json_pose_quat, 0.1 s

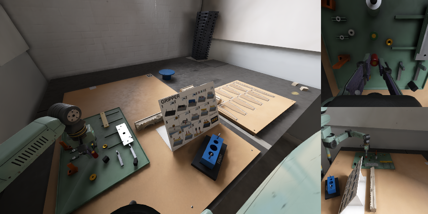R 647 91 77, 0 0 -100, 2 -100 0, 20. Base. Camera 230 -44 577, 67 -41 -62, -52 -86 0
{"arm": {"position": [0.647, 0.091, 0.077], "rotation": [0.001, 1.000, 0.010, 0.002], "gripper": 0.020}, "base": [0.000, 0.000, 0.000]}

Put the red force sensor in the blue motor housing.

{"arm": {"position": [0.637, 0.071, 0.104], "rotation": [-0.001, 1.000, 0.006, -0.002], "gripper": 0.010}}
